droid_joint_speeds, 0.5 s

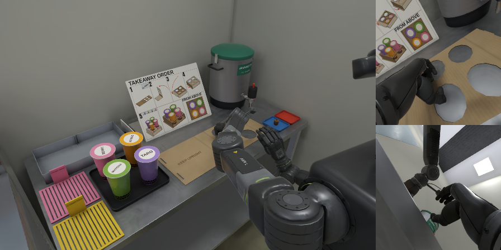R joints 17 20 -29 72 19 61 -28, 553 -165 77, 97 8 23, -25 38 89, 40, tips 15 19 124, 21 74 125, 4 74 125, -12 75 122, -28 77 109. L joints 77 -9 -85 35 43 -52 71, 679 -78 6, 5 -20 -98, -99 -16 -2, 24, tips 16 -20 106, 16 -74 108, 6 -44 74, -10 -40 66, -21 -39 59. Torso joints 263. Base. Camera -142 514 748, 75 -35 -56, -42 -91 0

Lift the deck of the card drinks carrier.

[0.00, 0.00, 0.00, 0.00, 0.00, 0.00, 0.00, 0.58, 0.000, 0.000, 0.000, 0.000, 0.000, 0.000, 0.000, 0.000, 0.000, 0.000, 0.000, 0.000, 0.000, 0.000, 0.000, -0.02, -0.02, 0.00, -0.04, -0.01, 0.03, -0.01, 0.75, 0.000, 0.000, 0.000, 0.000, 0.000, 0.000, 0.000, 0.000, 0.000, 0.000, 0.000, 0.000, 0.000, 0.000, 0.000, 0.000, 0.000, 0.000, 0.000]
